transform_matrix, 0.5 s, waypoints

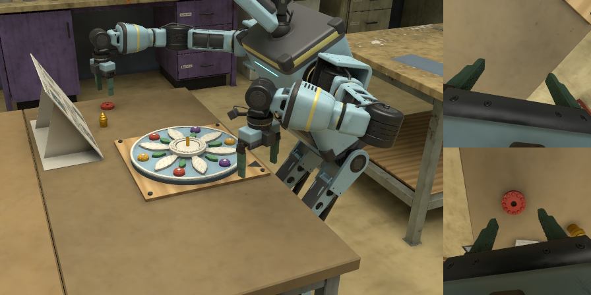R 632 -483 82, 0 1 -100, -35 94 1, 72. L 405 407 145, -1 0 -100, -96 -30 1, 110. Base. Camera 1001 1499 835, -36 -81 -46, -92 40 1
right matrix: -0.936 -0.353 -0.002 0.632 -0.353 0.936 0.008 -0.483 -0.001 0.008 -1.000 0.082; gripper: 0.072
left matrix: 0.295 -0.955 -0.009 0.405 -0.955 -0.295 0.004 0.407 -0.007 0.008 -1.000 0.145; gripper: 0.110
base: 0.000 0.000 0.000

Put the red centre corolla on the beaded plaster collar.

right matrix: -0.938 -0.345 0.002 0.628 -0.345 0.938 0.004 -0.492 -0.003 0.003 -1.000 0.018
left matrix: 0.296 -0.955 -0.010 0.405 -0.955 -0.296 0.004 0.407 -0.007 0.008 -1.000 0.145
